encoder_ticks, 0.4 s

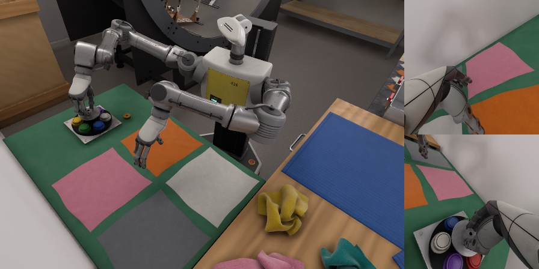R joints 61 100 -45 119 94 -61 26, 581 -429 906, 0 2 -100, 97 26 1, 22, tips 15 31 134, 25 69 135, 7 70 135, -11 46 60. L joints 104 33 -70 85 -108 88 -106, 623 -72 905, 0 0 -100, -100 0 0, 104, tips 9 10 133, 25 -112 135, 7 -113 135, -11 -113 131. Torso joints 457. Base. Camera 1041 351 1593, -62 -32 -71, -50 86 6
2736,3184,1541,3398,3114,1356,2346,22,15,31,134,25,69,135,7,70,135,-11,46,60,3235,2423,1257,3016,814,3053,841,104,9,10,133,25,-112,135,7,-113,135,-11,-113,131,457,0,0,2048

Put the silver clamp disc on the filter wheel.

2732,3185,1539,3398,3112,1361,2345,7,14,49,129,25,61,133,7,61,131,-11,46,60,3235,2423,1257,3017,814,3053,841,104,9,10,133,25,-112,135,7,-113,135,-11,-113,131,457,0,0,2048
